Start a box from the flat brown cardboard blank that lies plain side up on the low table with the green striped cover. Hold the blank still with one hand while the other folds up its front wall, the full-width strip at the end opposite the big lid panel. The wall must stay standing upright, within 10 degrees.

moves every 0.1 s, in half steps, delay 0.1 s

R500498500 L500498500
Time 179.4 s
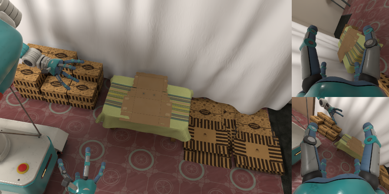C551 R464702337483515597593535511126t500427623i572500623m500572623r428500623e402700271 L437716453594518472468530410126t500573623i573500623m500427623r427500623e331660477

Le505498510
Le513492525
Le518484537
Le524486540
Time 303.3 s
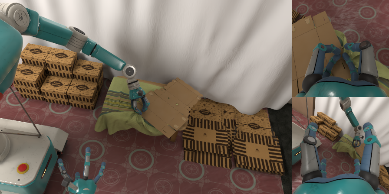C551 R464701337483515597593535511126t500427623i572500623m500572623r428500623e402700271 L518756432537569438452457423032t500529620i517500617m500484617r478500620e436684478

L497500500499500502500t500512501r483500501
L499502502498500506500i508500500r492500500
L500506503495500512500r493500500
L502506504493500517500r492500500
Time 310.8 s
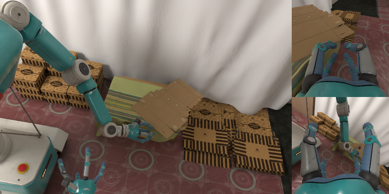C551 R464701337483515597593535511126t500427623i572500623m500572623r428500623e402700271 L528765408590538520541435437029t500521623i521500623m500479623r479500623e443694435

L544500523t500495499i493500498m500506498r506500498
L540496524500498500500t500498500i498500500m500502500r502500500
L524492524
L513484519
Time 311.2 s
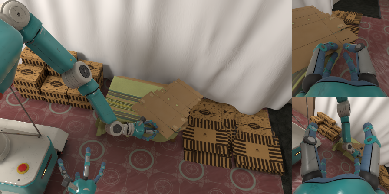C551 R464701337483515597593535511126t500427623i572500623m500572623r428500623e402700271 L534765412590538521542435437022t500518623i517500622m500483622r483500622e445692429

L507476517
L504476514
L505476515e498502530
L507482514m500497501e497502516
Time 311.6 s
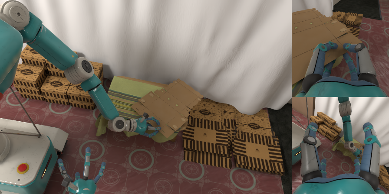C551 R464702337483515597593535511126t500427623i572500623m500572623r428500623e402700271 L536762414590538521542434437021t500518623i518500623m500484623r482500623e447691436

Lm500496501
L501498508501500498500
Lm500494502
Lm500493502
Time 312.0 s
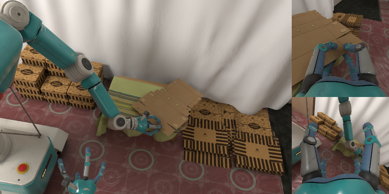C551 R464701337483515597593535511126t500427623i572500623m500572623r428500623e402699271 L537759415590538521542434438020t500518623i518500623m500485622r482500623e446691438

Lm500492503
Lm500491503
Lm500490503
Lm500490503
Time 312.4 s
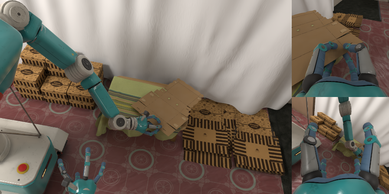C551 R464701337483515597593535511126t500427623i572500623m500572623r428500623e402700271 L537760415590538521542434438020t500518623i518500623m500485622r482500623e446691438

Lm500489503
Lm500489503
Lm500489503
Lt500499500i499500500m500491503
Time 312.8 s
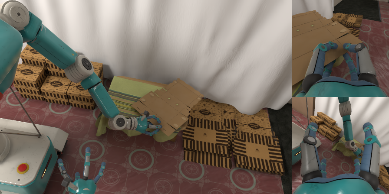C551 R464701337483515597593535511126t500427623i572500623m500572623r428500623e402700271 L537759415590538521542434438021t500518623i518500623m500484622r482500623e446691438

L501498508t500495500i495500500m500501501r504500500
Lm500503501
L501496511t500495500i495500500m500504500r505500500
L503496508t500495500i495500500m500504500r505500500
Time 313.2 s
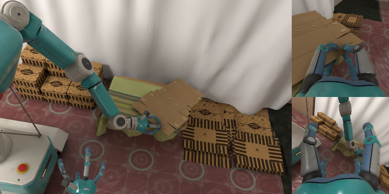C551 R464702337483515597593535511126t500427623i572500623m500572623r428500623e402700271 L537759416590538521542434437014t500514623i515500623m500487623r484500623e446691438

L503498505t500495500i495500500m500505500r505500500
Lt500495500i494500500r505500500
L500498500t500495500i494500500m500505500r505500500
L500498500t500499500i494500500m500500499r505500500
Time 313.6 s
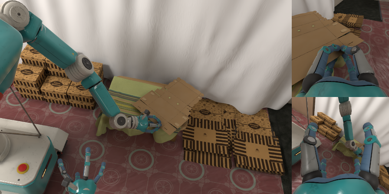C551 R464701337483515597593535511126t500427623i572500623m500572623r428500623e402700271 L538759417590538521542434437006t500509624i509500624m500490624r489500623e446691439

L496498505498500509500i493500500r505500500
L487494512495498524500t500492496i489500494m500511494r510500495e492502549
L479494521492498533500t500480488i474500480m500527483r525500482e484504566
L470496525492500536500t500472478i464500463m500538467r535500466e479504564
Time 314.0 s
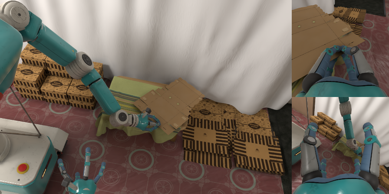C551 R464701337483515597593535511126t500427623i572500623m500572623r428500623e402699271 L536760419585549521550438440004t500508623i506500625m500491623r493500624e446691444

L473502519495502527500t500471476i462500459m500538463r536500462e480506541
L481512513i462500460r536500463e484508512
L495518509e491510492
L508516509e500506484
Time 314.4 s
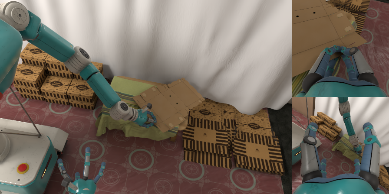C551 R464701337483515597593535511126t500427623i572500623m500572623r428500623e402699271 L532760422578560518557443441000t500506622i506500624m500493623r494500623e442692453

L528514514e510500474
L546512517499502504500e519496461
L551512518500504506500e523492456
L546512517500504506500e527486454
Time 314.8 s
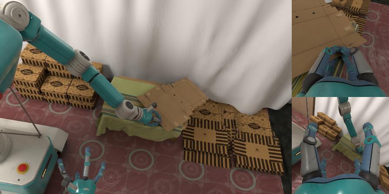C551 R464701337483515597593535511126t500427623i572500623m500572623r428500623e402700271 L540760424579560517556443440000t500506622i506500624m500493623r494500623e443693448

L530514511e522486463
L510512506e513492479
Le506496490
hold
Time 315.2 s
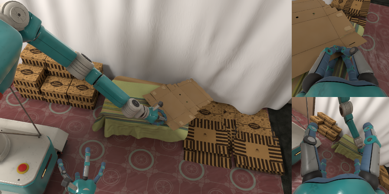C551 R464701337483515597593535511126t500427623i572500623m500572623r428500623e402700271 L545760425579560516555443439000t500506622i506500624m500493623r494500623e446691442

hold
hold
hold
hold
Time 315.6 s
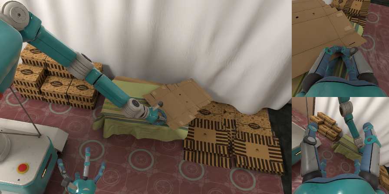C551 R464701337483515597593535511126t500427623i572500623m500572623r428500623e402700271 L545760425579560516555443439000t500506622i506500624m500493623r494500623e447691442

hold
hold
hold
hold
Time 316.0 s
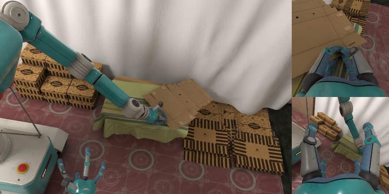C551 R464701337483515597593535511126t500427623i572500623m500572623r428500623e402700271 L545760425579560516555443439000t500506622i506500624m500493623r494500623e447691442

hold
hold
hold
hold
hold
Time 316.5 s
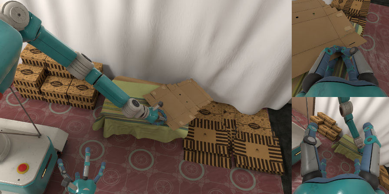C551 R464701337483515597593535511126t500427623i572500623m500572623r428500623e402700271 L545760425579560516555443439000t500506622i506500624m500493623r494500623e447691442

hold
hold
hold
hold
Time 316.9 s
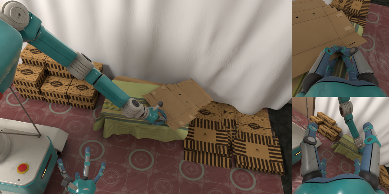C551 R464701337483515597593535511126t500427623i572500623m500572623r428500623e402700271 L545760425579560516555443439000t500506622i506500624m500493623r494500623e447691442

hold
hold
L491488498500502500500e484512512
L481466497502504494500e464522535
L457462494501506493500
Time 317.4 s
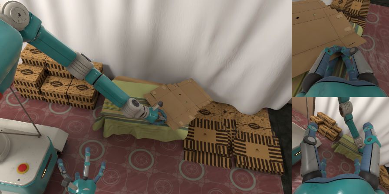C551 R464702337483515597593535511126t500427623i572500623m500572623r428500623e402700271 L545759425579559515554443439000t500505622i506500624m500493622r494500622e445692444

L431468490501510493500
L410488496501512496500t500473477m500536465r534500465
L402502499500512497500
L407516503500512503500
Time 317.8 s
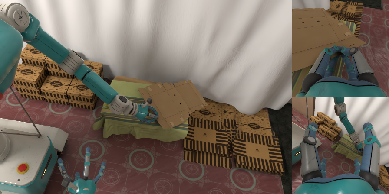C551 R464701337483515597593535511126t500427623i572500623m500572623r428500623e402700271 L532753424583555511547441435000t500505622i505500623m500494622r495500622e431698457

L418524505499510507500e447506542
L449528503499506507500e472500523
L478526504500504506500
L499516507
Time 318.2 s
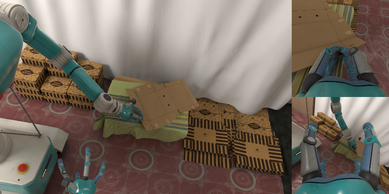C551 R464701337483515597593535511126t500427623i572500623m500572623r428500623e402700271 L515758425582557504544442431000t500505622i505500623m500494622r495500622e419700465

L509512514
L524510524500500503500
L532508533
L532508533
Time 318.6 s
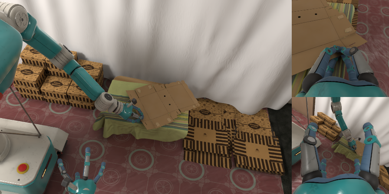C551 R464701337483515597593535511126t500427623i572500623m500572623r428500623e402700271 L517759427582557503543442431000t500505622i506500623m500493623r494500622e421699465

L526508528
L514508518
L505508510
hold
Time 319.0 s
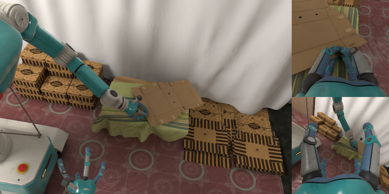C551 R464701337483515597593535511126t500427623i572500623m500572623r428500623e402700271 L522759432582557503543442431000t500505622i506500623m500493623r494500622e424698466

hold
Lm500537463
hold
hold
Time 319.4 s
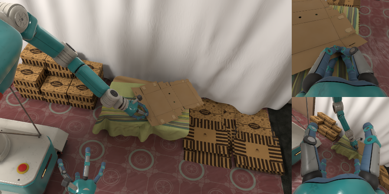C551 R464701337483515597593535511126t500427623i572500623m500572623r428500623e402700271 L522759432582557503543442431000t500505622i506500623m500493623r494500622e424698466

hold
hold
hold
hold
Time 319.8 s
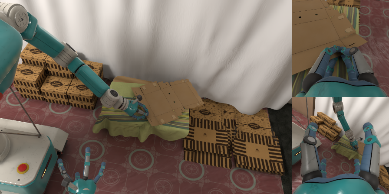C551 R464701337483515597593535511126t500427623i572500623m500572623r428500623e402700271 L522759432582557503543442431000t500505622i506500623m500493623r494500622e424698466

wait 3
L496484502495496496500
L490462494491490489500
L478452473491478489500
L469454457492468491500
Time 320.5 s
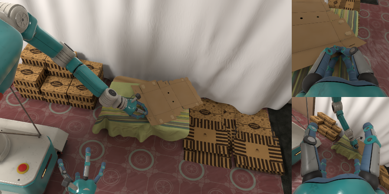C551 R464702337483515597593535511126t500427623i572500623m500572623r428500623e402700271 L521756431584554503542438434000t500505622i505500623m500494622r495500622e421699467

L457470452497464492500
L451484449501462493500e472528422
L449496449501462496500e479522418
L452500452501464496500e483518419
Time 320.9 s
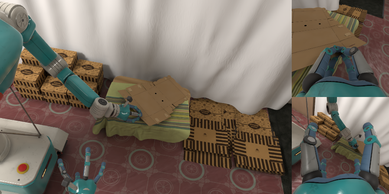C551 R464701337483515597593535511126t500427623i572500623m500572623r428500623e402700271 L512750422584549524554433448000t500505622i505500623m500494622r495500622e414705454

L459502462501466496500
L468504472501472498500
L483502485500484500500
L495498496i463500461m500536464r534501466
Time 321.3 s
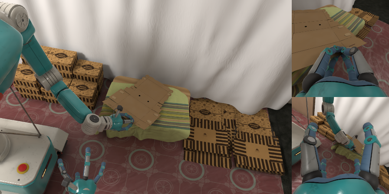C551 R464701337483515597593535511126t500427623i572500623m500572623r428500623e402700271 L503751413577547544563432462000t500505622i505500623m500494622r495500622e411708438

hold
hold
hold
hold
hold
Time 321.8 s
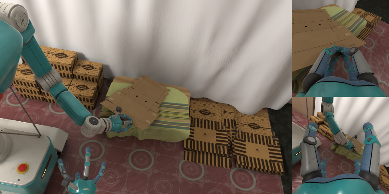C551 R464701337483515597593535511126t500427623i572500623m500572623r428500623e402700271 L503751413576547546564432464000t500505622i505500623m500494622r495500622e411708437

hold
hold
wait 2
L491498492499490502500
L483498483499480504500
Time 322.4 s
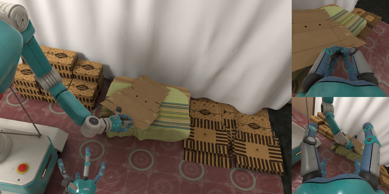C551 R464701337483515597593535511126t500427623i572500623m500572623r428500623e402700271 L503751413576547546564432464000t500505622i505500623m500494622r495500622e411708437

L480502469499470504500r534501466
L480506459497464503500r534501466
L481508454495464503500r534501466
L484512457496466505500r534501466
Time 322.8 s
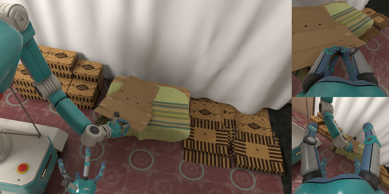C551 R464701337483515597593535511126t500427623i572500623m500572623r428500623e402700271 L499752407563549559572434479000t500505622i505500623m500494622r495500622e414706423

L490520470500470503500r534501466
L496524480502478504500r534501466
L498524490502490504500r534501466e542472470
L498522496503500505500r534501466e529482488
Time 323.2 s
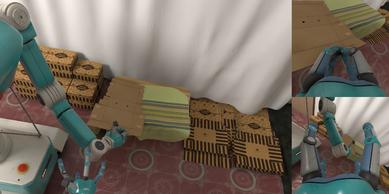C551 R464701337483515597593535511126t500427623i572500623m500572623r428500623e402700271 L496756400548551571576435496000t500505622i505500623m500494622r495500622e423699408

L499514502r534502466
Lr534502466
Lr534502466
Lr534502467
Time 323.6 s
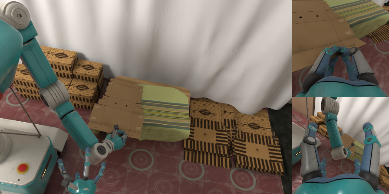C551 R464702337483515597593535511126t500427623i572500623m500572623r428500623e402700271 L496760400546551572578437495000t500505622i505500623m500494622r495500622e426697406

Lr534502467
Lr534502467
Lr534502467
Lr534502467
L497496500500500497500r534502467
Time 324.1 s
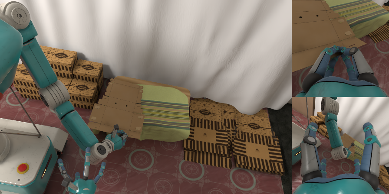C551 R464701337483515597593535511126t500427623i572500623m500572623r428500623e402700271 L496760400546551572578437495000t500505622i505500623m500494622r495500622e426697407

L493496499498500490500r534502467
L490498499498500487500r534502467
L490498499498500487500r534502467
L491498498498500490500r534502467
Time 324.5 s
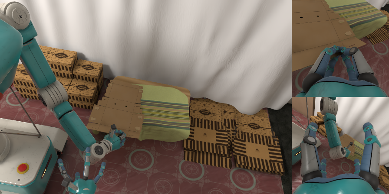C551 R464701337483515597593535511126t500427623i572500623m500572623r428500623e402700271 L494760400550549572573432495000t500505622i505500623m500494622r495500622e424698407

Lr534502467
Lr534502467
Lr534502467
Lt500474479i464500464m500535466r533502469
Lt500486491i479500485m500520486r518501487
L499498502t500501500i500500501m500501500r501500500
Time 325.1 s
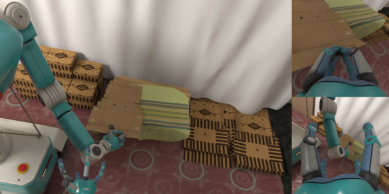C551 R464701337483515597593535511126t500427623i572500623m500572623r428500623e402700271 L494760400551548571571430496000t500505622i505500623m500494622r495500622e423699408

L499500502500502500500t500502500i502500500m500499500r499500500
L499504502t500502500i503500500m500498500r498500500
L500508500500506500500t500503499i503500499m500497499r497500499
L498510499500508500500t500508499i510500498m500492499r491500499
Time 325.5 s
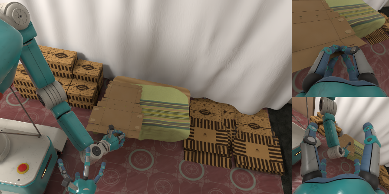C551 R464701337483515597593535511126t500427623i572500623m500572623r428500623e402700271 L493761400552548571571430495004t500509623i509500624m500491623r491500623e423699408

L498510499500508500500t500519499i520500498m500481499r481500499
L500510500500510500500t500518500i521500499m500481500r479500500
L500508500500510500500t500512501i514500501m500487501r486500501
L499506502i505500501r494500501
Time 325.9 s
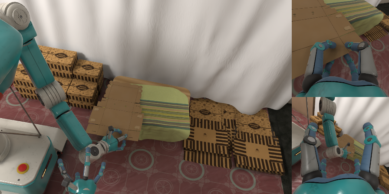C551 R464701337483515597593535511126t500427623i572500623m500572623r428500623e402700271 L493764399557548567571430490037t500526622i526500622m500475622r475500622e422700409

L499504502498502499500
hold
hold
Rt500501500i499500500m500499500r501500500 L498496499500502500500
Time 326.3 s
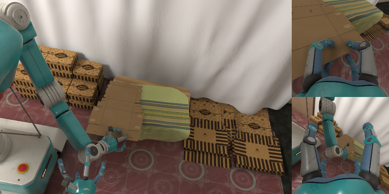C551 R464701337483515597593535511126t500427623i572500623m500572623r428500623e402700271 L493765399558548566570429489043t500528623i528500623m500472623r472500623e421700410

Rt500509500i491500500m500491500r509500500 L492494488500508500500
Rt500512500i488500500m500488500r512500500 L487492475500516500500
Rt500511500i489500500m500489500r511500500 L481484464500524500500
Rt500508499i490500499m500490499r510500499 L475474462501530498500
